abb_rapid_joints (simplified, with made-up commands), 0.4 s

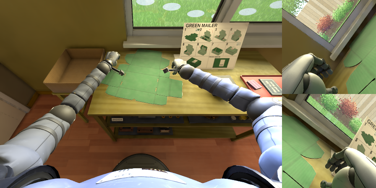R joints 57 40 -73 84 11 -48 71, 706 -224 53, 37 -2 -93, 93 -5 37, 30, tips 15 25 124, 21 69 125, 4 69 125, -12 70 122, -27 72 109. L joints 45 18 -40 58 2 -21 23, 797 179 57, 62 8 -78, -76 33 -56, 30, tips 15 -25 124, 21 -69 125, 4 -69 126, -12 -70 122, -27 -72 109. Torso joints 604. Base. Head 0 54. Camera 123 0 585, 58 0 -81, 0 -100 0
T_ROB_R: MoveAbsJ [56.6,39.7,-72.6,84.0,10.9,-48.2,70.5], v10, fine, tool0;
T_ROB_R: g_MoveTo 29.7;
T_ROB_R: Set_thumb [15.0,24.5,124.3];
T_ROB_R: Set_index [21.0,69.2,125.3];
T_ROB_R: Set_middle [4.1,69.3,124.9];
T_ROB_R: Set_ring [-12.4,70.1,121.7];
T_ROB_R: Set_little [-27.3,72.2,109.2];
T_ROB_L: MoveAbsJ [45.4,17.7,-39.8,58.3,1.7,-20.6,22.6], v10, fine, tool0;
T_ROB_L: g_MoveTo 29.8;
T_ROB_L: Set_thumb [15.1,-24.5,124.4];
T_ROB_L: Set_index [20.9,-69.4,125.3];
T_ROB_L: Set_middle [4.1,-69.3,125.6];
T_ROB_L: Set_ring [-12.4,-69.7,121.7];
T_ROB_L: Set_little [-27.4,-72.2,109.2];
Set_torso [604.1];
Set_base [0.0,0.0,0.0];
Set_head [0.1,54.4];

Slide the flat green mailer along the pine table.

T_ROB_R: MoveAbsJ [54.0,37.9,-72.3,80.8,7.4,-45.9,72.3], v80, fine, tool0;
T_ROB_R: Set_thumb [15.1,24.2,124.3];
T_ROB_R: Set_index [20.9,69.7,125.5];
T_ROB_R: Set_middle [4.1,68.7,125.4];
T_ROB_R: Set_ring [-12.5,69.4,121.8];
T_ROB_R: Set_little [-27.2,72.1,109.2];
T_ROB_L: MoveAbsJ [44.1,15.8,-38.0,53.4,-1.3,-16.0,22.9], v80, fine, tool0;
T_ROB_L: Set_thumb [15.2,-24.2,124.4];
T_ROB_L: Set_index [20.9,-69.9,125.4];
T_ROB_L: Set_middle [4.2,-68.7,125.2];
T_ROB_L: Set_ring [-12.4,-69.6,121.7];
T_ROB_L: Set_little [-27.4,-72.1,109.1];
Set_base [0.1,0.0,0.0];
